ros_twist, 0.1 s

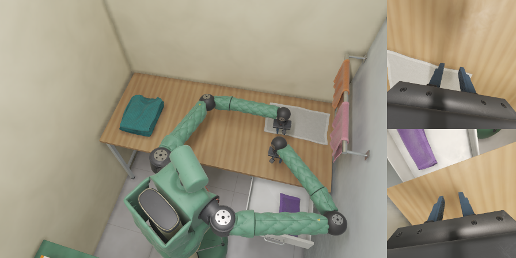R 652 -184 982, 3 -8 -100, -42 91 -8, 34. L 841 -74 982, 4 -8 -100, -50 86 -9, 35. Base. Camera -186 -517 2698, 31 44 -84, 72 -69 -10

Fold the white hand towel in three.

right_twist: {linear: {x: 0.120, y: 0.167, z: -0.006}, angular: {x: -0.01, y: -0.02, z: 0.09}}
right_gripper: {position: 0.034}
left_twist: {linear: {x: 0.114, y: 0.176, z: -0.008}, angular: {x: 0.00, y: 0.00, z: 0.00}}
left_gripper: {position: 0.035}
cmd_vel: {linear: {x: 0.000, y: 0.000}, angular: {z: 0.00}}
